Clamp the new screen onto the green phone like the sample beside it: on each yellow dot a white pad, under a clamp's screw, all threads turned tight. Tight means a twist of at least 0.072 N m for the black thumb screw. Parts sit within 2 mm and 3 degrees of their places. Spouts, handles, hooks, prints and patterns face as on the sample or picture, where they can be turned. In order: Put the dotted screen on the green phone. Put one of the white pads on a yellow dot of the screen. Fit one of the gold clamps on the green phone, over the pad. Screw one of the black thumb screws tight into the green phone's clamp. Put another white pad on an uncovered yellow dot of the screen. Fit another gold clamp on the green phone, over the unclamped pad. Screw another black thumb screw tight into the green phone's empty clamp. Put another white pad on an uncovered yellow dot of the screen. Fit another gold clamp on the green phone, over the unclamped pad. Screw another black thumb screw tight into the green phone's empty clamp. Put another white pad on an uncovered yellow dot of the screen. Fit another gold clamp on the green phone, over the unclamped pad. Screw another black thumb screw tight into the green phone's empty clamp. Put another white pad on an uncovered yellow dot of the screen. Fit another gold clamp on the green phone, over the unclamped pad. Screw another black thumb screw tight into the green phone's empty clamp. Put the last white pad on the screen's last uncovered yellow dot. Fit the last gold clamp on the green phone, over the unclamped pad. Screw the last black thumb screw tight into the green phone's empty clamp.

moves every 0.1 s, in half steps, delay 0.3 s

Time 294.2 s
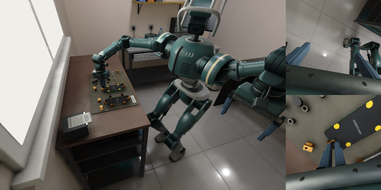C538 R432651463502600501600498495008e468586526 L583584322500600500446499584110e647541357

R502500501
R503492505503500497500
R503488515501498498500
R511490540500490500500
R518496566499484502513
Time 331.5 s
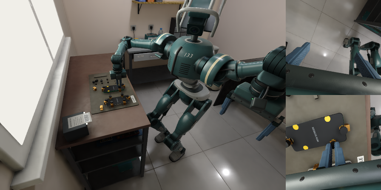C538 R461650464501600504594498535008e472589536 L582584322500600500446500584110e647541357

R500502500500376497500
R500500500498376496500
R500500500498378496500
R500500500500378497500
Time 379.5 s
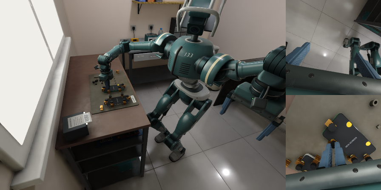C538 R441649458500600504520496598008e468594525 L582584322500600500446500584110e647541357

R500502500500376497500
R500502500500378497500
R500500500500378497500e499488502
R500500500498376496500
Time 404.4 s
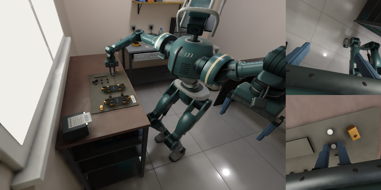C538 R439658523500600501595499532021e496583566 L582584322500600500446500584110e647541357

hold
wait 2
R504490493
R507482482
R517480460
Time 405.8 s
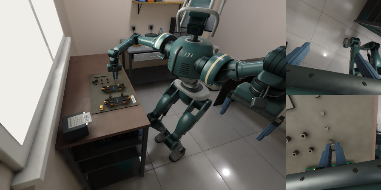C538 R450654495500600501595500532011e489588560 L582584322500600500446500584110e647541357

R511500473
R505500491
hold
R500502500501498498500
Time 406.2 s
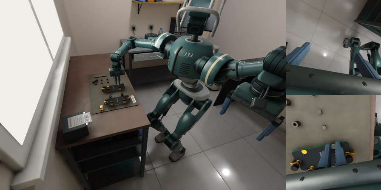C538 R456654480500600501595500532011e481594550 L582584322500600500446500584110e647541357

hold
R500500500500500500500
hold
hold
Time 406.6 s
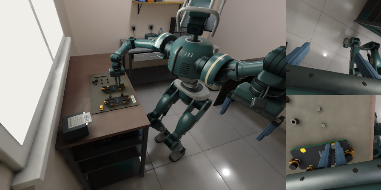C538 R457654479500600501595499533011e481594549 L582584322500600500446500584110e647541357

R500504500
R500506500
R500508500
R500510500
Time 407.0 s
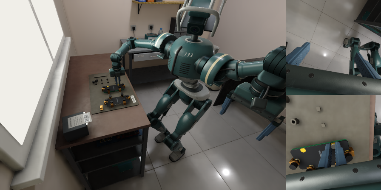C538 R457654479500600501595500532011e481594549 L582584322500600500446500584110e647541357

hold
R500504500500500500506
hold
hold
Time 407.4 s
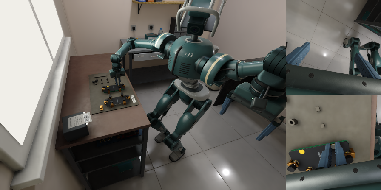C538 R457656479500600501595499532011e481595549 L582584322500600500446500584110e647541357

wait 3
R501490506
R499478514500498500500
R492470538500494500500
R488470562500488500509
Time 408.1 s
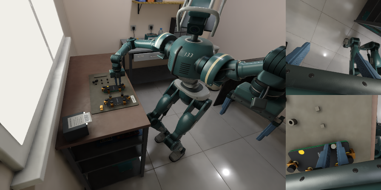C538 R457656479500600501595499532017e481595549 L582584322500600500446500584110e647541357

R482480589500484500500
R479494604500482500500
R479500612500482500500
R478500616500482500500
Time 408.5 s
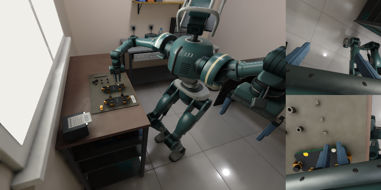C538 R456651487500600501593499536020e485590555 L582584322500600500446500584110e647541357

R476500615500480500500
R479500612500480500500
R481500596500484500500
R485500575500488500500e530488517
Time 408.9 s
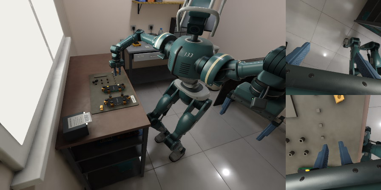C538 R452650510500600501587499548026e498581567 L582584322500600500446500584110e647541357

R491500549502492501500e516498508
R495500525e507498504
R498502509500498500500e504496501
hold
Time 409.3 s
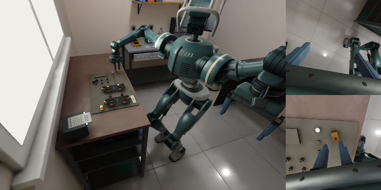C538 R448650530501600501581499558026e507575572 L582584322500600500446500584110e647541357

R500500500
hold
hold
R500506500
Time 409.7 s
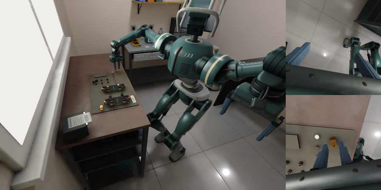C538 R448650534500600501580499560026e508574572 L582584322500600500446500584110e647542357

R500512500
R500518500
R500520497
R498518499
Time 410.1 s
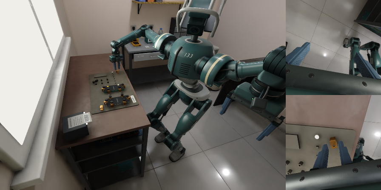C538 R448650534500600501580499560026e508574572 L582584322500600500446500584110e647541357

R500514500
R502508501
R500504500
hold
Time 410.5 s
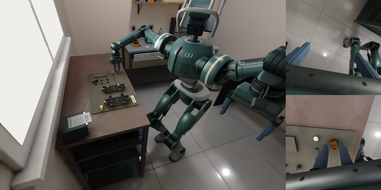C538 R447654534500600501580499560026e507575572 L582584322500600500446500584110e647541357

R500502500500500500484
hold
R501500498
hold
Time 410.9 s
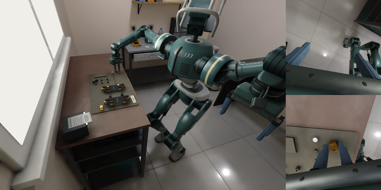C538 R448655534500600501580499560025e507575572 L582584322500600500446500584110e647542357

hold
R500500500500500500494
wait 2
R501496493
R502492481500502500500
R507492454500508500500
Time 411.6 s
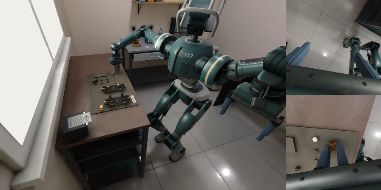C538 R448655534500600501580499560015e507575572 L582584322500600500446500584110e647542357

R513496428501512498500
R517498400501516498500
R521500383500520500500
R523500377500520500500
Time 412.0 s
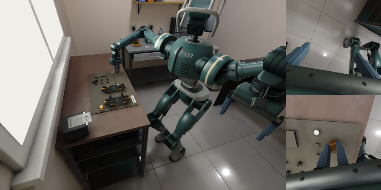C538 R449654527500600501582499557015e505576571 L582584322500600500446500584110e647541357

R522500381500520500500e436540448
R518500393500518500500e443534446
R514498410500516500500e452530448
R513502443498510499500e471524463
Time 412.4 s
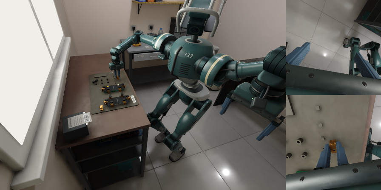C538 R452654502501600501589499546015e494584564 L582584322500600500446500584110e647541357

R506500471498506499500e487516481
R503500490e495504493
R500500497e498500499
hold
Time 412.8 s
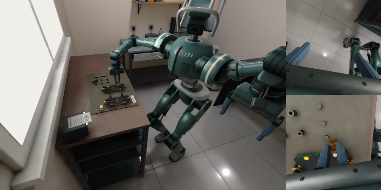C538 R455654486501600501593499537015e484591554 L582584322500600500446500584110e647541357

hold
R500504500
R501508498502500501500
R501510498
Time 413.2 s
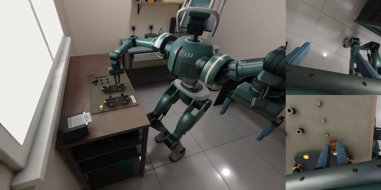C538 R455654485501600501593499536015e484592553 L582584322500600500446500584110e647541357

R501508498
R501504498
R502502494
R504502488
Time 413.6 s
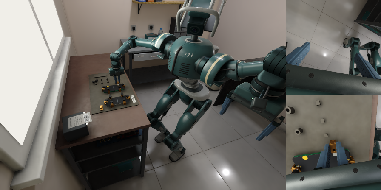C538 R455655485500600502593499536015e483592553 L582584322500600500446500584110e647541357

R506502487
R506502487
R504502485
R504502488
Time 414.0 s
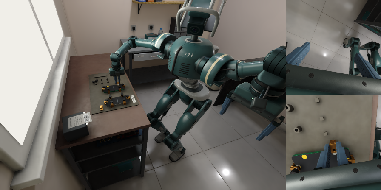C538 R455655484500600502593499536015e483593552 L582584322500600500446500584110e647541357

R502500491
hold
R500500497500500500510
R500500500500500500507
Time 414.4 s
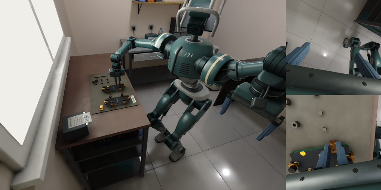C538 R456655481500600502593499536015e482594551 L582584322500600500446500584110e647541357

hold
hold
hold
hold
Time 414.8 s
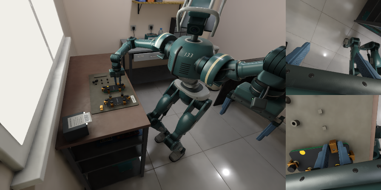C538 R456655481500600502593499536022e481594550 L582584322500600500446500584110e647541357

R497490500500498500500
R492480501500494500500
R471478507500478500500
R445484514500458500505
R412490519499432502500
R390496524499414502500
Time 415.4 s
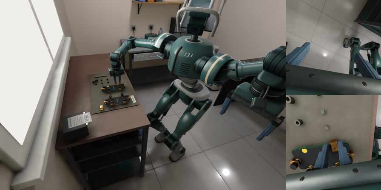C538 R455653481500600502592499539022e481593550 L582584322500600500446500584110e647541357

R380500526500408500500
R380502526500408500500
R389502526499412502500
R404500523499424502500
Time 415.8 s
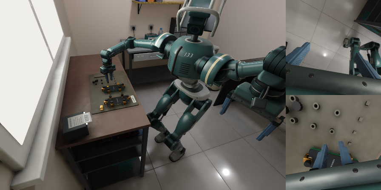C538 R436651486500600501561499580027e479593547 L582584322500600500446500584110e647541357

R435500517500448503500
R464500509500472503500
R485500503502488501500
R494500501502496501500
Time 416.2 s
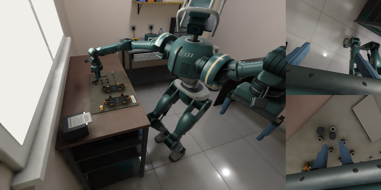C538 R414651491501600500507500600027e474595538 L582584322500600500446500584110e647541357

hold
hold
hold
hold
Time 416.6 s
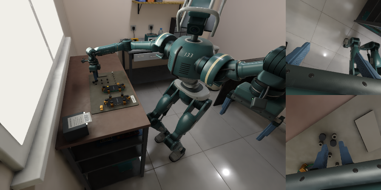C538 R411652492500600501498499600027e472595535 L582584322500600500446500584110e647541357

R500504500
R500510500
R500518500
R500520500
R500518497
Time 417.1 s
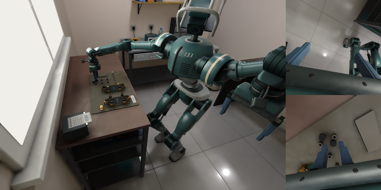C538 R411652492500600501498499600027e472595535 L582584322500600500446500584110e647541357

R500514497
R500508500
R500504503
hold
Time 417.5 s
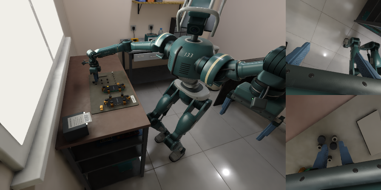C538 R411656492500600501498499600027e472596534 L582584322500600500446500584110e647541357

R500500500500500500481
hold
hold
hold
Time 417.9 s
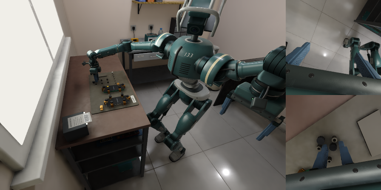C538 R411657492500600501498499600027e472596534 L582584322500600500446500584110e647541357

hold
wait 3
R501486496500494500500
R505474497500484500500
R515464497500462500500
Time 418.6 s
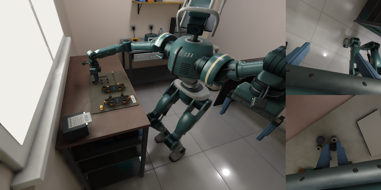C538 R411657493500600501498499600016e472596534 L582584322500600500446500584110e647541357

R525464495498438499500
R533476491498416499500
R539492490500404500500
R542502490500398500500
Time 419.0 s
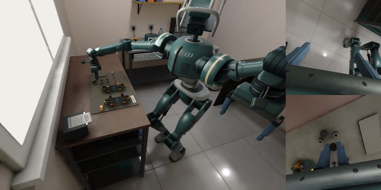C538 R413651491500600501479499598016e473595536 L582584322500600500446500584110e647541357

R540502489500396500500e509488520
R540500489500396500500
R540498489500396500500
R542500490501394498500
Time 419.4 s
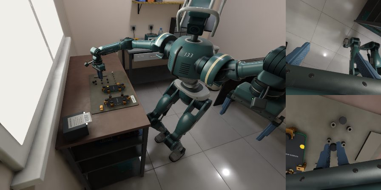C538 R421649489500600501420500561016e475593540 L582584322500600500446500584110e647541357

R540500489501394498500
R540500489500396497500
R540500492498396499500
R542500490500396500500
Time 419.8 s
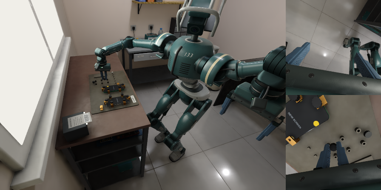C538 R430649487500600501401500488016e477592544 L582584322500600500446500584110e647541357

R540500489500396500500
R540500489500396500500
R540500489500396500500
R540500489500396500500
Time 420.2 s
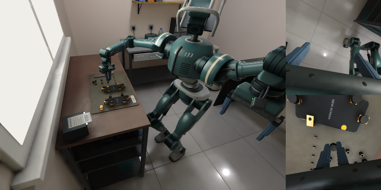C538 R439649484500600501437501422016e478591547 L582584322500600500446500584110e647541357

R539502490501396498500
R540502489501394498500e500490503
R540500489500398500500e502492504
R534498489498408499500e502494504
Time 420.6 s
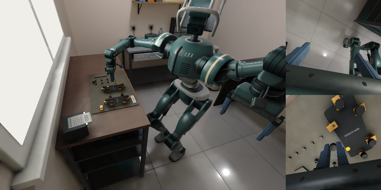C538 R447649482500600501508501400016e479591548 L582584322500600500446500584110e647541357

R529500493501424498500e500500500
R519500495500450500500
R510500498500474500500
R503500500500490500500
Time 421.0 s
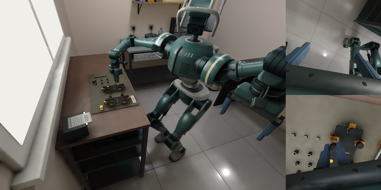C538 R455649479500600501571501429016e480590549 L582584322500600500446500584110e647541357

hold
hold
R502502501500504500500
R502504501500506500500
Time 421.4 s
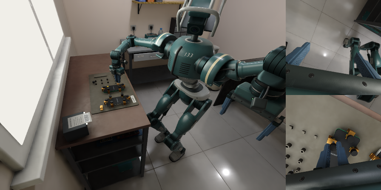C538 R457649479500600501582501443016e480590549 L582584322500600500446500584110e647541357

R502506501
R500506500500504500500
R499506502
R499506502
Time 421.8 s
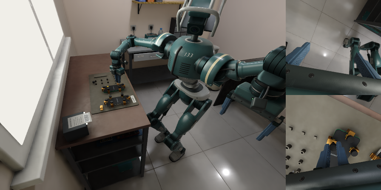C538 R457650479500600501581501441016e480590549 L582584322500600500446500584110e647541357

R500506500
R500506500
R498506499
hold
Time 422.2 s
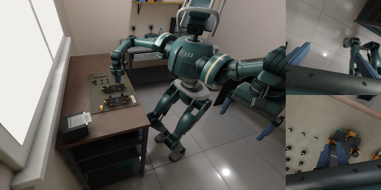C538 R457651479500600501580501440016e480590549 L582584322500600500446500584110e647541357

R500502500
R500502500
hold
hold
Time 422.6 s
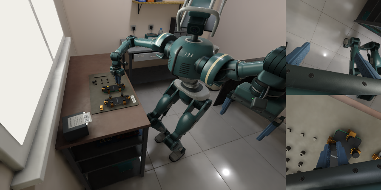C538 R457651479500600501580501440016e480591549 L582584322500600500446500584110e647541357

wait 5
R502506501
R502510501498504499500
R502510501498532499500
R502510501500564500500
R502510501501594498500
R502510501501614498500
R502510501501622498500
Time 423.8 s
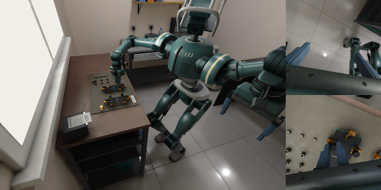C538 R457651479500600501575501433016e480591550 L582584322500600500446500584110e647541357

R502510501500624500500
R502510501500624500500
R502510501500624500500
R500510503500624497500e500498500
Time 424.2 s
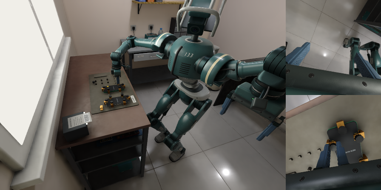C538 R457652479500600501508501400016e480591549 L582584322500600500446500584110e647541357

R500510503500624497500
R500510503501624498500
R502510501503624500500
R502510501501624498500
